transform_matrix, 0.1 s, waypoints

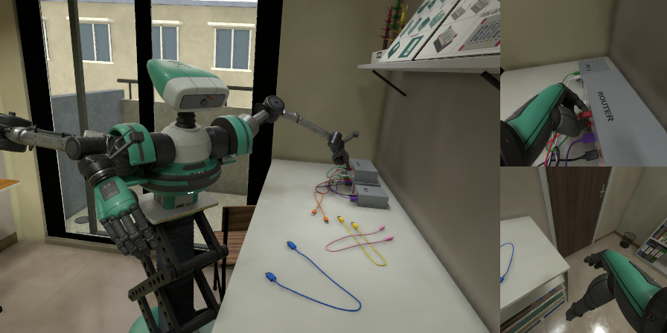R 416 -336 215, 15 44 -88, 94 -34 -1, 96, tips 15 -12 123, 21 106 124, 4 106 125, -13 107 122, -28 104 102. L 206 869 98, 37 37 -85, 71 -70 1, 0, tips 10 -38 122, 16 -62 126, 7 -45 63, -10 -43 56, -22 -42 51. Base. Camera 1020 -629 568, -68 67 -29, 69 73 5
right matrix: 0.304 0.941 0.148 0.416 0.830 -0.338 0.445 -0.336 0.468 -0.013 -0.883 0.215; gripper: 0.096; thumb: 0.015 -0.012 0.123; index: 0.021 0.106 0.124; middle: 0.004 0.106 0.125; ring: -0.013 0.107 0.122; little: -0.028 0.104 0.102
left matrix: 0.596 0.711 0.373 0.206 0.608 -0.703 0.368 0.869 0.524 0.008 -0.852 0.098; gripper: 0.000; thumb: 0.010 -0.038 0.122; index: 0.016 -0.062 0.126; middle: 0.007 -0.045 0.063; ring: -0.010 -0.043 0.056; little: -0.022 -0.042 0.051
base: 0.000 0.000 0.000

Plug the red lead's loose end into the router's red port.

right matrix: 0.304 0.941 0.149 0.416 0.830 -0.339 0.444 -0.337 0.468 -0.011 -0.884 0.215
left matrix: 0.612 0.692 0.382 0.202 0.593 -0.722 0.358 0.866 0.524 0.008 -0.852 0.113; gripper: 0.007; thumb: 0.010 -0.033 0.123; index: 0.015 -0.065 0.126; middle: 0.007 -0.045 0.064; ring: -0.010 -0.042 0.057; little: -0.021 -0.041 0.052
base: 0.000 0.000 0.001
